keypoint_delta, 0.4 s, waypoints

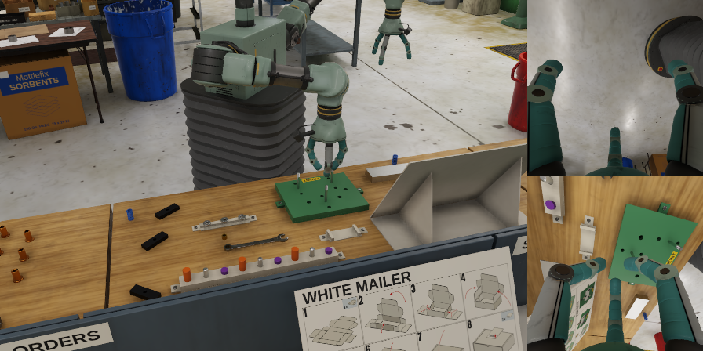R 147 614 1049, 0 100 1, 5 -1 100, 29, tips 0 -22 147, 19 11 146, -19 11 147. L 477 553 1803, 0 100 0, -52 0 -85, 142, tips 0 82 147, 71 -41 147, -71 -41 147. Base. Camera 788, -2 52 86, 100 3 0

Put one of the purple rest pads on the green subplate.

R492590350514501499487501497t500500500i500501500m500500500 L500500500 B500500500
